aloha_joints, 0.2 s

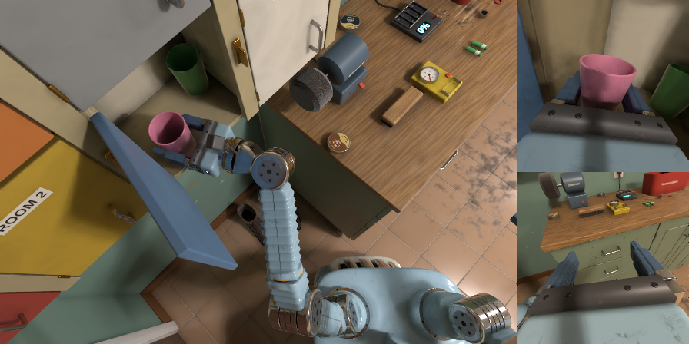R joints -14 -50 -11 128 17 39 128, 321 -260 946, 85 46 -26, 50 -86 9, 94. L joints 9 1 17 59 79 -70 57, 430 558 1207, 34 94 0, 94 -34 0, 69. Torso joints 254. Camera 146 316 1781, 33 10 -94, 0 -99 -11
[0.163, 0.010, 0.304, 1.035, 1.386, -1.216, 0.989, 0.73, -0.250, -0.872, -0.197, 2.229, 0.290, 0.680, 2.235, 1.00, 0.254]

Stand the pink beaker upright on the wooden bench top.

[0.162, 0.008, 0.305, 1.031, 1.392, -1.211, 0.980, 0.65, -0.250, -0.872, -0.197, 2.229, 0.290, 0.680, 2.235, 1.00, 0.254]
